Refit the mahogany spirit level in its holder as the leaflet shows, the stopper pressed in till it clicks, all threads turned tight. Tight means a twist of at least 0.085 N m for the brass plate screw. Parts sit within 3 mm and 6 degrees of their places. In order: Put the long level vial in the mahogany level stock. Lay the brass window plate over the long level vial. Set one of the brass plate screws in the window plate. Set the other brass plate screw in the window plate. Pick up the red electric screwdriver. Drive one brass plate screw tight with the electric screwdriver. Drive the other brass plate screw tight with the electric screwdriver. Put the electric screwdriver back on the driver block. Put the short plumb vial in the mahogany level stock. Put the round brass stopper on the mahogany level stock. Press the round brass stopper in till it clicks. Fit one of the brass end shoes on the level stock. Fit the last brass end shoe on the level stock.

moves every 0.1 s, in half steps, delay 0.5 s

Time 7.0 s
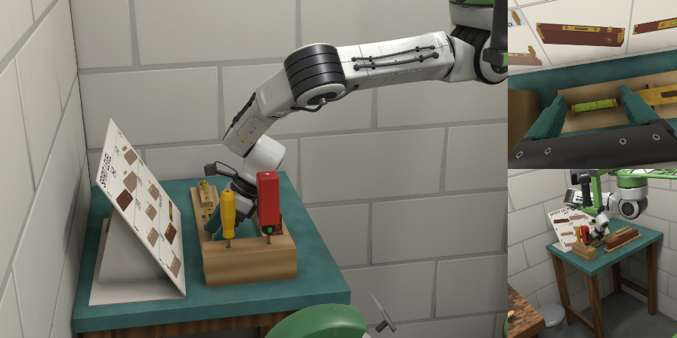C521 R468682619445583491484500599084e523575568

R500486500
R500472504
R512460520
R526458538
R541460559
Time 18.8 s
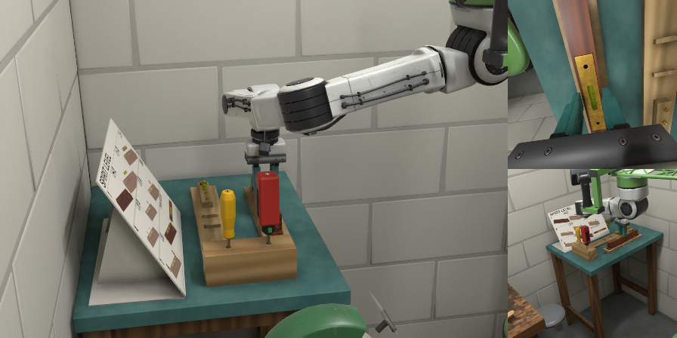C521 R500671661498600500401498485031e520594583

R415506531
R410512531501500498500
R410512531
R413516530
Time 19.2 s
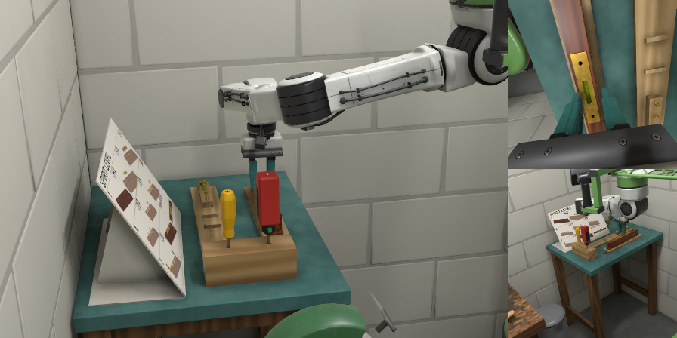C521 R497667663498600500401498485031e520591584

R420520529
R441522520
R463520511
R483512506
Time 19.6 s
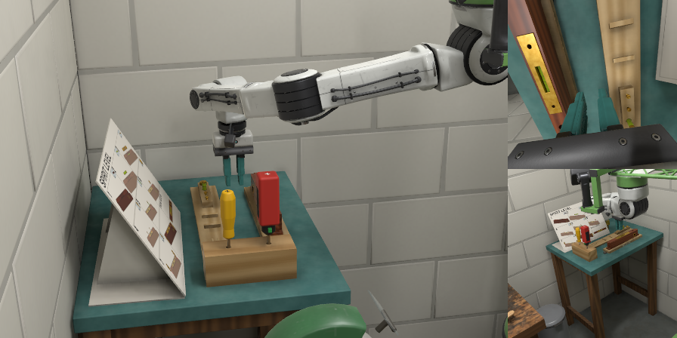C521 R479668669500600500401500485020e518592596

R495504502500500500500
hold
hold
R500514500
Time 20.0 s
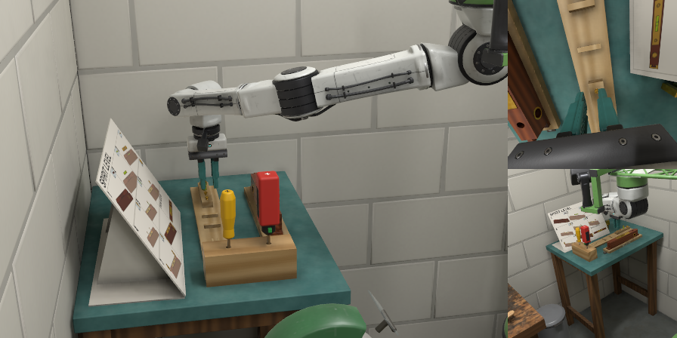C521 R464672674500600500401500485020e519595614

R501528498
R502530501
R502520501
R502512501
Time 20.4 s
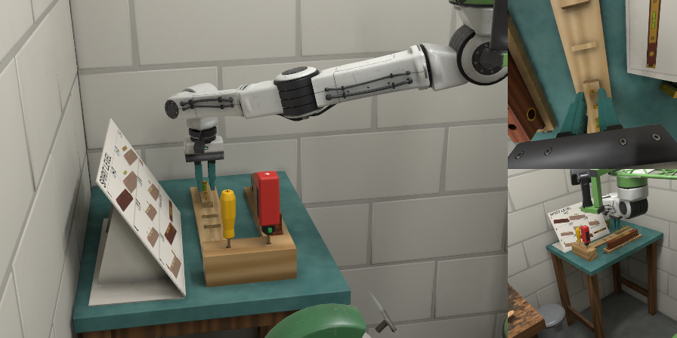C521 R463673675501600500401500485020e519596618

hold
hold
R500498500499500502486
hold
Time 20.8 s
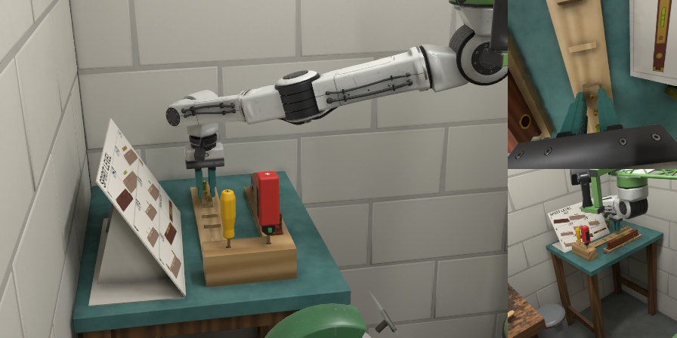C521 R463678675500600500401500485020e520599619

hold
hold
hold
hold
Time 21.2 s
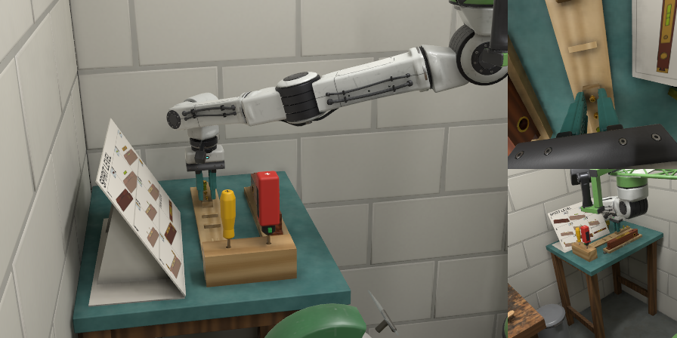C521 R463679675500600500401500485020e520599619

hold
hold
R500500500500500500497
hold
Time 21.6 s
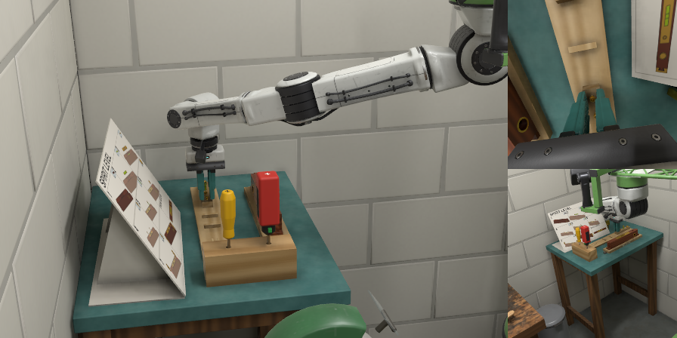C521 R463679674500600500401500485011e520599619

hold
R502488501
R502478501e495482490
R503468497
R513466490
R538466474
R566472459
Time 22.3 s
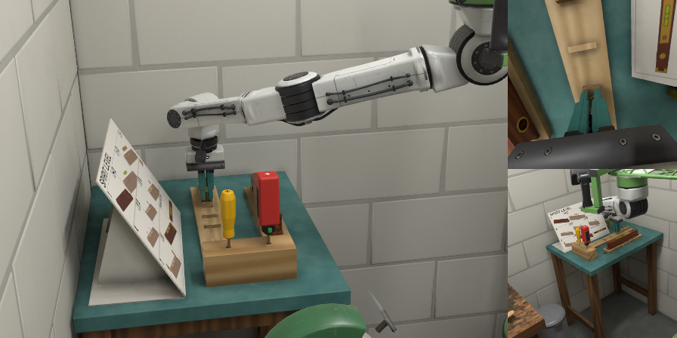C521 R463679675500600500401500485008e520599619

R578476449e497480393
R584478445
R587478444
R586480446
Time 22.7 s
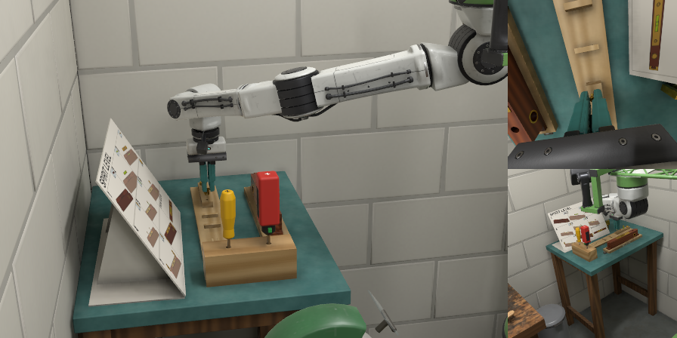C521 R465672673499600500401499485008e519595615

R585484448
R579488452e519486430
R560496461
R538504474
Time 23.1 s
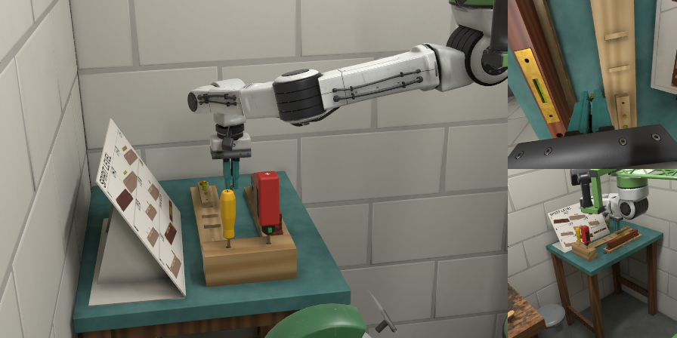C521 R482667662499600500401499485008e518592593

R520506488
hold
hold
hold
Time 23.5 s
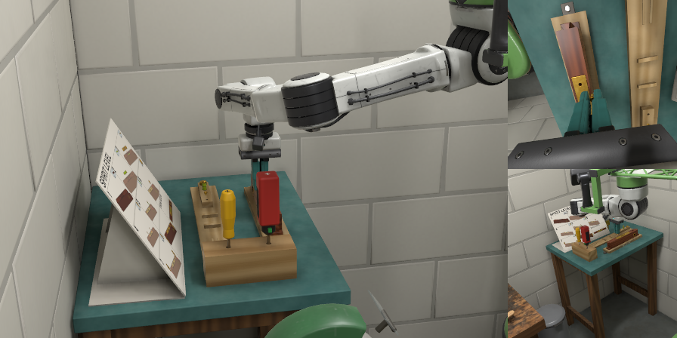C521 R499664651499600500401499485008e522589575

R500500500
R500504500
R500508500499500502500
R500510500
R500508500499500502500
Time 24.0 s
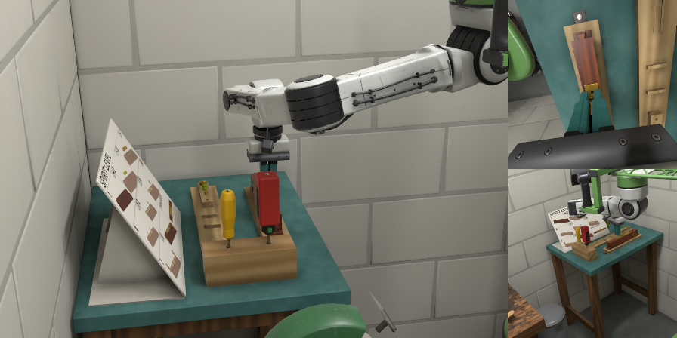C521 R502665649500600500401499485008e523589571

R500508500
R500508500
R500510500
hold
hold
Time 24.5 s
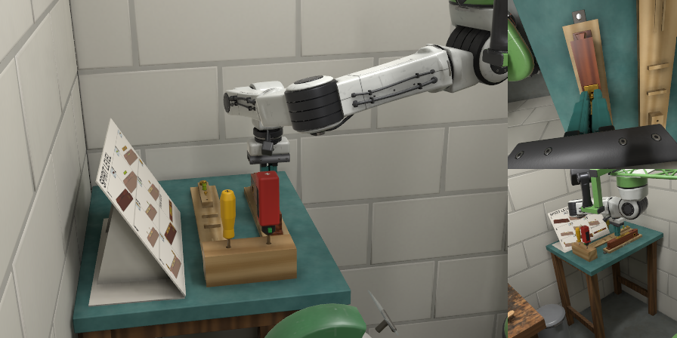C521 R502667649499600499401499485008e523590571

R501500498
hold
hold
R500498500500500500510
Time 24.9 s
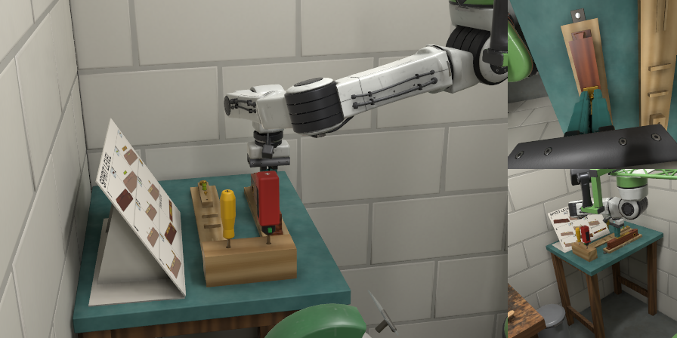C521 R502669649498600499401498485008e523591572

hold
hold
hold
hold
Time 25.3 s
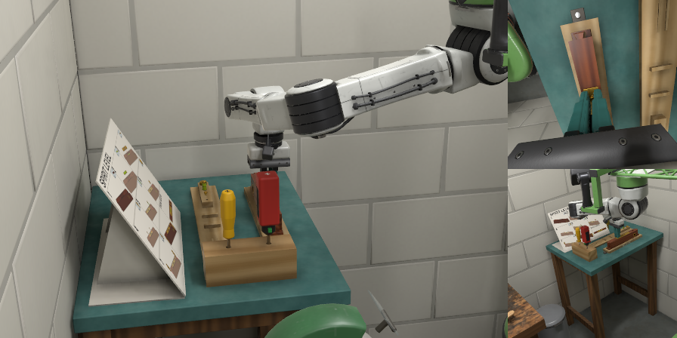C521 R502669649498600499401498485008e524592572

hold
R502500501
hold
hold
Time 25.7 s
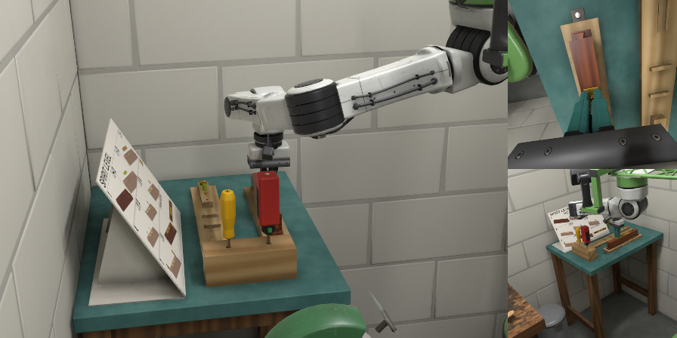C521 R502669649498600499401498485008e524592571

hold
R500486500
R497474503
R477474519
R455484538500500500503
R436498552e479498565
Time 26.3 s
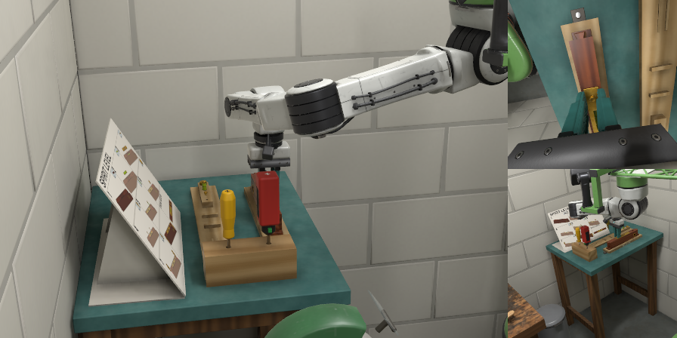C521 R502669649498600499401498485018e524592572

R426506561e480504578
R421510564500500500500e483508588
R423514564e487510592
R423514564502500501500e492512596
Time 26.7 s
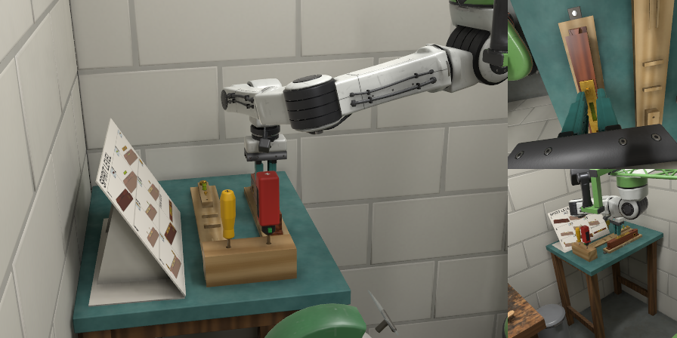C521 R499665652498600499401498485018e523590573

R424514562502500501500e496508604
R428514558
R434516553
R449520542500500500500
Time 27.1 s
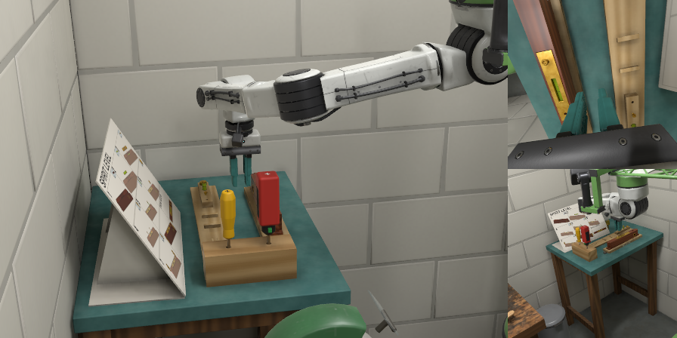C521 R483666665499600499401499485021e519591589

R467524528
R484516513
hold
hold
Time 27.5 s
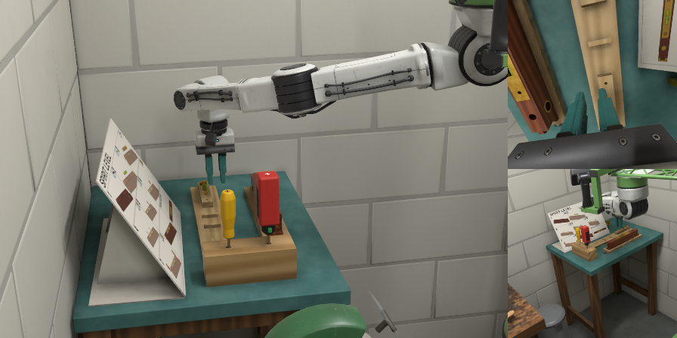C521 R468669678500600500401500485021e518593612

hold
R497514501
R497528501
R502530501502500501500
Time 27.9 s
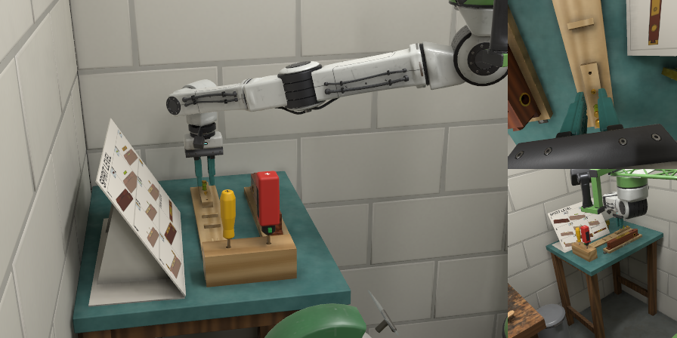C521 R462673683501600500401501485021e522596630

R501520498
R499512497
hold
hold
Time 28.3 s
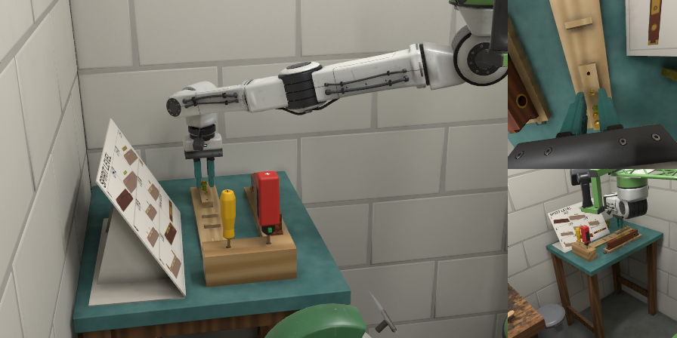C521 R461675683500600500401500485021e522596630

R500498500500500500485
hold
hold
hold
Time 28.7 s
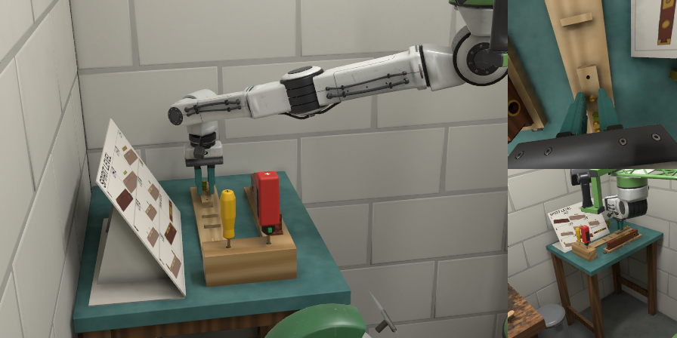C521 R461679683500600501401500485021e523599632

hold
hold
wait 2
R502488501
R502478501
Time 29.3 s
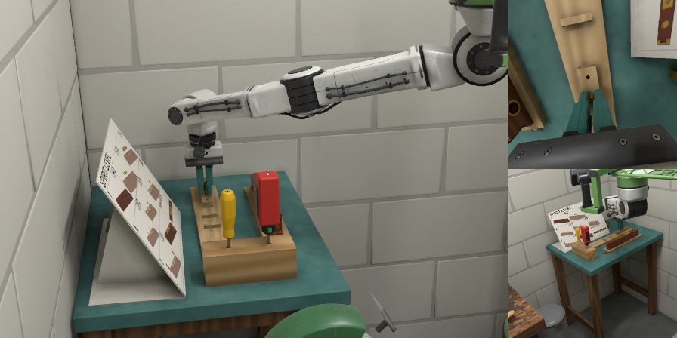C521 R461679683500600501401500485009e523599632

R507468498
R517464496
R538466491
R559472487e483482418
R576476481e485478412
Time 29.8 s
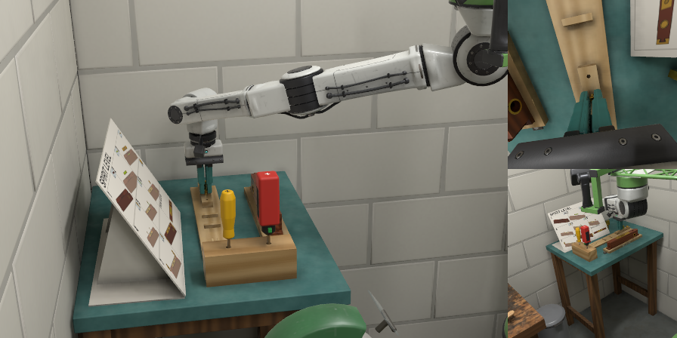C521 R462678683500600501401500485008e523599631

R591474478
R599476477
R598476476
R585484480
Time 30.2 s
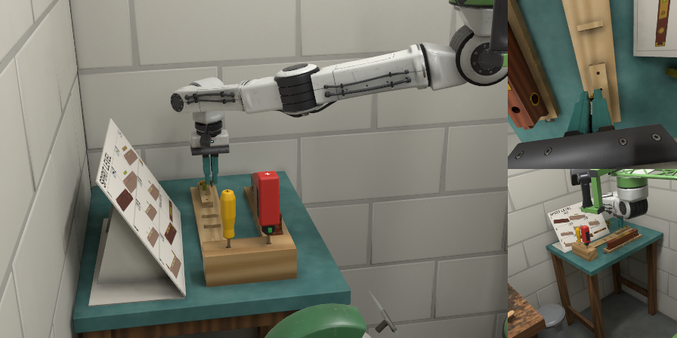C521 R467671682500600501401500485008e520595621

R563496486
R538504491
R517504496
hold
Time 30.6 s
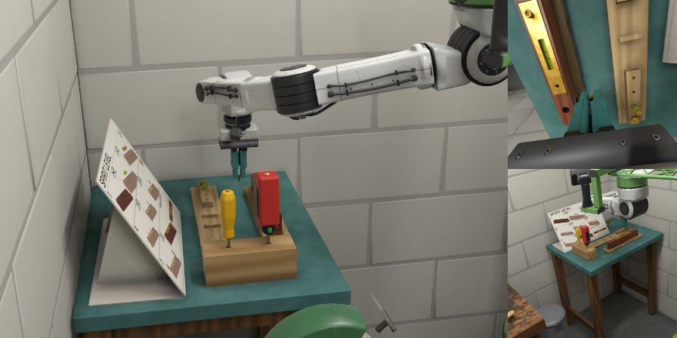C521 R486665677499600501401499485008e517591603

hold
hold
R502502501
R502506501
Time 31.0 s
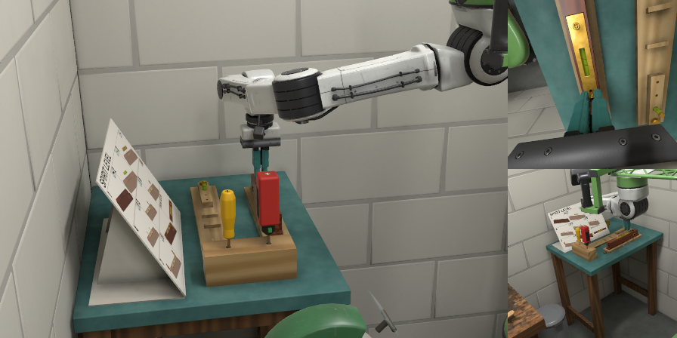C521 R498665674499600501401500485008e518591595

R500510500e500496500
R500510500e500496500
R500508500e501500498
R502510501e502510501
R500508500e503510499
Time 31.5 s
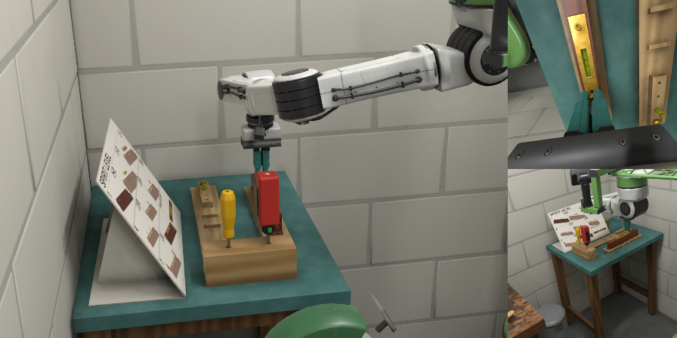C521 R498665674500600501401500485008e518592594

R500508500e501502498
hold
hold
hold
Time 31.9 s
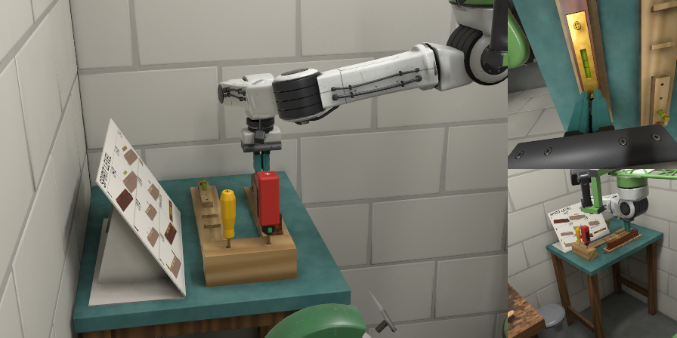C521 R498667674500600501401500485008e518592595

R500498500500500500510
hold
hold
hold
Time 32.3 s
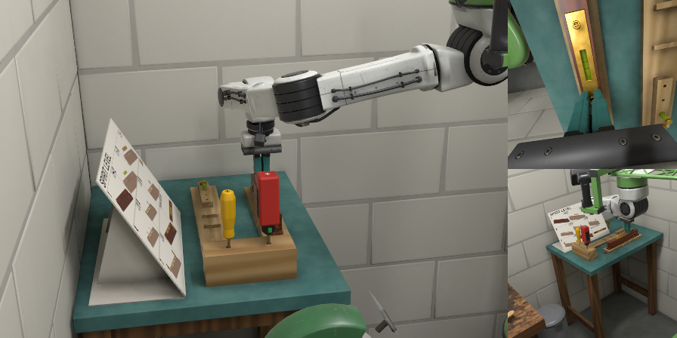C521 R498669674500600501401500485008e518593595

hold
hold
hold
hold
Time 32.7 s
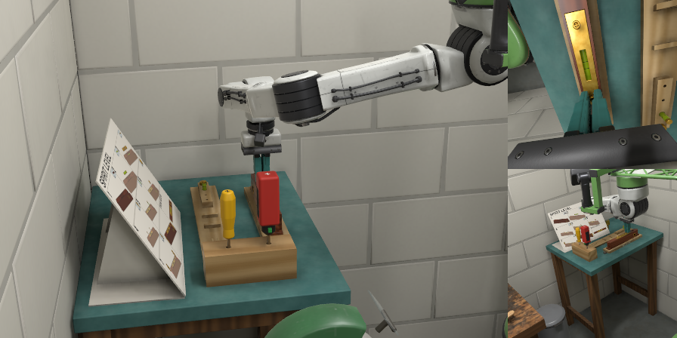C521 R498669674500600501401500485010e518593595

R500484500
R502466494500502500500
R504452469501516498500
R504448441501532496540
R504446420502542494540
R504444407503550493540e519468415
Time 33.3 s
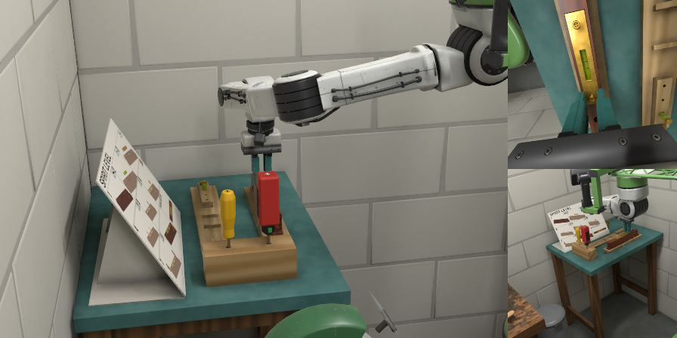C521 R498669674500600501401500485018e518593595

R505444401503552493540e524464411
R505444401503552493540e530468413
R507446402503554493538e536474415
R507444402505554493500e537470422
